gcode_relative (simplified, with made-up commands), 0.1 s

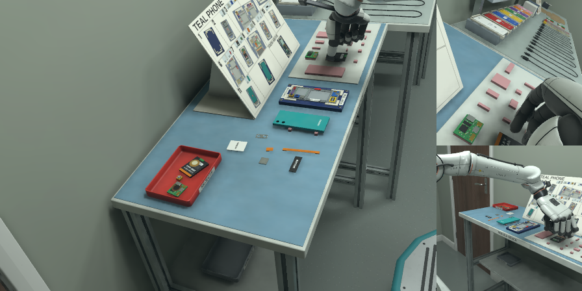R 590 -253 22, 17 1 -99, 3 -100 0, 25, tips 23 34 154, 23 99 157, 9 62 105, -14 57 94, -30 56 84. Base. Camera 300 976 710, 41 -66 -63, -90 -41 -15

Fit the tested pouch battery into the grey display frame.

G91 G1 X4.7 Y0.1 Z-2.3 A0.0 B0.0 C0.0 S25.2
